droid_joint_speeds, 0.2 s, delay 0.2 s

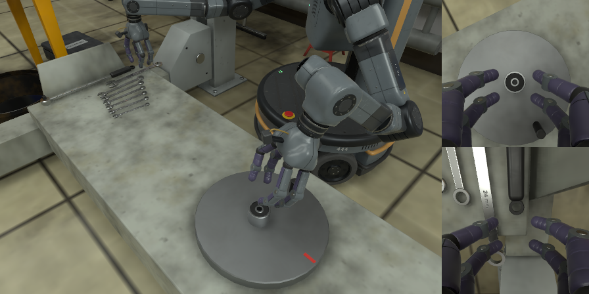R joints 59 2 -29 43 27 -96 62, 822 -175 31, 3 3 -100, 72 -69 0, 52, tips 22 -36 175, 22 35 175, -22 33 176, -22 -33 176. L joints -31 25 65 132 55 -102 83, 315 670 148, 40 11 -91, 26 -96 0, 55, tips 22 37 176, 22 -37 176, -22 -37 176, -22 37 176. Torso joints 84. Camera 397 1176 726, 3 -74 -67, -100 -4 0

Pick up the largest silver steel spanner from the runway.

[-0.34, 0.15, 0.05, 0.65, 0.00, -0.26, 0.07, 0.68, 0.000, 0.000, 0.000, 0.000, 0.000, 0.000, 0.000, 0.000, 0.000, 0.000, 0.000, 0.000, 0.00, 0.00, 0.00, 0.00, 0.00, 0.00, 0.00, 0.64, 0.000, 0.000, 0.000, 0.000, 0.000, 0.000, 0.000, 0.000, 0.000, 0.000, 0.000, 0.000, 0.000]
